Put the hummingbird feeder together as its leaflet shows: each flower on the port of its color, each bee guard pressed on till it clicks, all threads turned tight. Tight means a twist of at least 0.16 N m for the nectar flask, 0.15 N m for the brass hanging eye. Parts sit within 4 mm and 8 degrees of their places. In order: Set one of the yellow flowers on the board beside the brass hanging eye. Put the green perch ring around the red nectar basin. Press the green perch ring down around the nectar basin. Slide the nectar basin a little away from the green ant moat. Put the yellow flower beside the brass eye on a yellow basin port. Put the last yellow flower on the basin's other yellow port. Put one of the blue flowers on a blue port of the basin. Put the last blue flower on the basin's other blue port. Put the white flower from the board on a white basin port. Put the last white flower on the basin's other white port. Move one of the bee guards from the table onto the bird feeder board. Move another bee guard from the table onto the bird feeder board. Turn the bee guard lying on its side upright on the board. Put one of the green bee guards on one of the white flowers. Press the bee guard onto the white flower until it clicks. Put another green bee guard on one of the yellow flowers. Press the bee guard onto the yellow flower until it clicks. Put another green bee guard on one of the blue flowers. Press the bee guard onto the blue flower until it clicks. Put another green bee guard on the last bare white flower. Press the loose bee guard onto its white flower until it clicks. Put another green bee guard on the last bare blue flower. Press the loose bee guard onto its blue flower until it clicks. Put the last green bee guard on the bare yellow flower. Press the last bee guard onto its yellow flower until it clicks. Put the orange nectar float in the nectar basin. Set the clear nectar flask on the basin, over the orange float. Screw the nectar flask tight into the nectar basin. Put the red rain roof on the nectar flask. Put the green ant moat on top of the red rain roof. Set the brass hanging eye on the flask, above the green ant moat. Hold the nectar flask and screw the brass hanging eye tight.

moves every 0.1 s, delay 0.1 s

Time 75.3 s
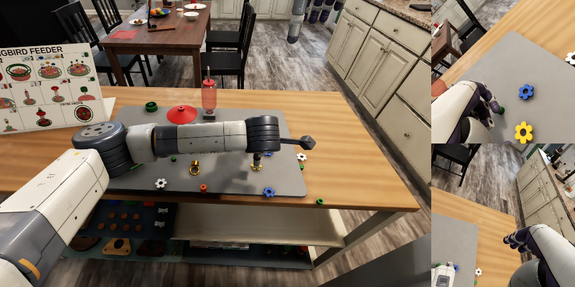C546 R533524340500600500547500588096t515488623i521606624m504606625r487607622l472604602e594495281 L530619350500600503484503401026t516482607i516424608m506456574r490459566l479461559e443576319 E502546

L503528500
L501524500
L500520500
L500511500e500502499
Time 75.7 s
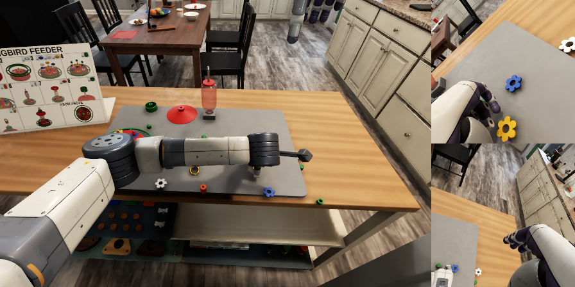C546 R533524340500600500547500588096t515488623i521606624m504606625r487607622l472604602e594495281 L532631349500600503486503401026t516482607i516424608m506456574r490459566l479461559e445583316 E502546

hold
hold
hold
hold
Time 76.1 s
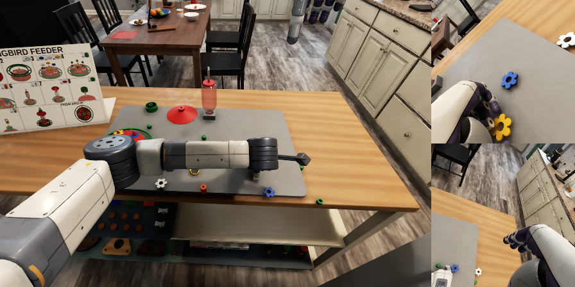C546 R533524340500600500547500588096t515488623i521606624m504606625r487607622l472604602e594495281 L532632349500600503486503401026t516481606i516424608m506456574r490459566l479461559e445582317 E502546

Lt501495500i501505500
hold
Li500505500
Li500505500
Li500505500
